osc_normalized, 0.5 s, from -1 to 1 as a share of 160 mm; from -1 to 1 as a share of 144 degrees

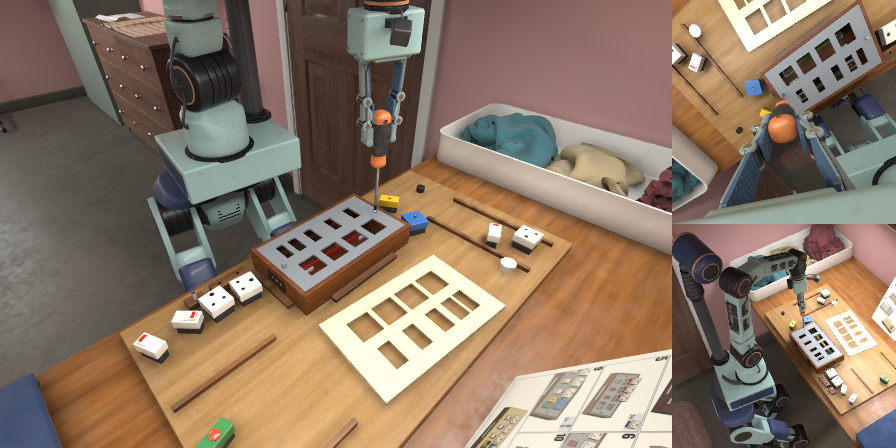R 353 179 1015, 0 0 -100, -21 -98 0, 30. Base. Camera 802 -225 1278, -65 45 -61, 58 82 -1

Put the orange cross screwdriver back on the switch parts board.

[-0.026, 0.328, 0.118, 0.007, 0.050, 0.037, 0.69, 0.000, 0.000, 0.000]
